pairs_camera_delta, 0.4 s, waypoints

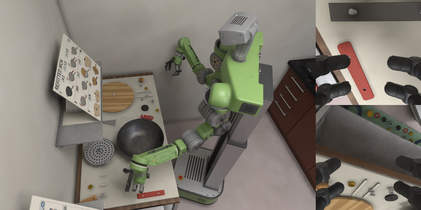R 106 -260 1754, -33 76 55, 62 62 -48, 66, tips 18 -41 142, 18 41 143, -18 41 142, -18 -41 143. L -94 430 1226, -3 63 77, 22 -75 62, 40, tips 18 28 131, 18 -28 130, -18 -29 130, -18 28 131. Base. Camera 1327, 2 -63 -78

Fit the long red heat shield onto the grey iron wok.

R: position x=+0 y=+0 z=+0 rotation rx=+0.0 ry=+0.1 rz=+0.0 grip=-1 thumb thumb_x=+0 thumb_y=+0 thumb_z=+0 index index_x=+0 index_y=+0 index_z=+0 middle middle_x=+0 middle_y=+0 middle_z=+1 ring ring_x=+0 ring_y=+0 ring_z=+0 | L: position x=+48 y=+69 z=+22 rotation rx=+1.1 ry=-13.7 rz=-17.2 grip=+1 thumb thumb_x=+0 thumb_y=+0 thumb_z=+0 index index_x=+0 index_y=+0 index_z=+0 middle middle_x=+0 middle_y=+0 middle_z=+0 ring ring_x=+0 ring_y=+0 ring_z=+0 | base forward=+0 left=+0 turn_left=+0.0
